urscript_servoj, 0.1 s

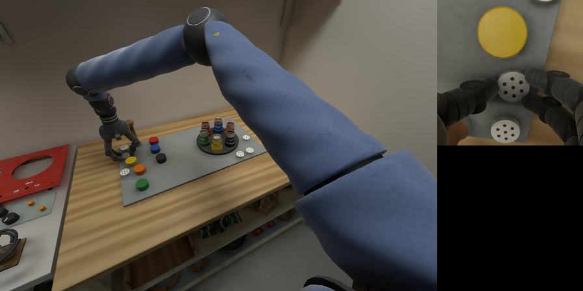R joints 108 -5 -116 72 -68 26 63, 830 209 891, -1 0 -100, -26 97 0, 25, tips 0 -23 175, 15 25 177, -15 24 177. Torso joints 607. Base. Camera 139 -27 1433, 73 -23 -64, -30 -95 0
servoj([1.8851, -0.0941, -2.0330, 1.2529, -1.1922, 0.4497, 1.0984])
rq_move(213)
set_thumb([0.000, -0.023, 0.175])
set_index([0.015, 0.025, 0.177])
set_middle([-0.015, 0.024, 0.177])
set_torso([0.607])
set_base([0.000, 0.000, 0.0000])

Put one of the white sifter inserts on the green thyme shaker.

servoj([1.9004, -0.0912, -2.0237, 1.2558, -1.2047, 0.4602, 1.0944])
rq_move(237)
set_thumb([0.000, -0.002, 0.166])
set_index([0.015, 0.006, 0.171])
set_middle([-0.015, 0.008, 0.171])
set_base([0.000, 0.000, -0.0002])
